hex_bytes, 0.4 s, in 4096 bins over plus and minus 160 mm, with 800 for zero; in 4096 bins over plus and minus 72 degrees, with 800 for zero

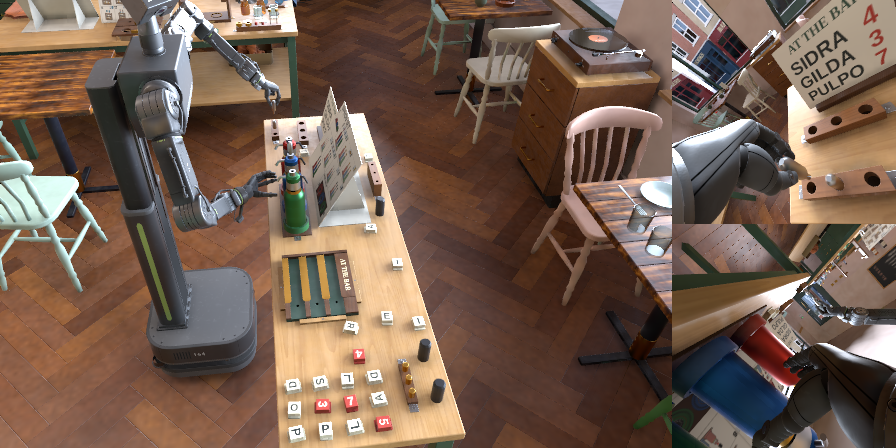R -228 1201 1561, 99 0 11, -11 0 99, 81, tips 13 -8 104, 18 87 105, 3 87 105, -11 87 102, -23 85 87. L -279 1177 2124, 0 100 1, -85 1 -52, 10, tips 12 -29 105, 21 -52 105, 5 -50 105, -8 -33 50, -18 -33 44. Base. Camera 1312, 0 66 75, 100 1 0

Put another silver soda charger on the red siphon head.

800800800800800800000800800800800800800800800800800800800800800800C1C8F86327FF8099DCFFF8008008008008008008008008008017F47F7800800800800800800
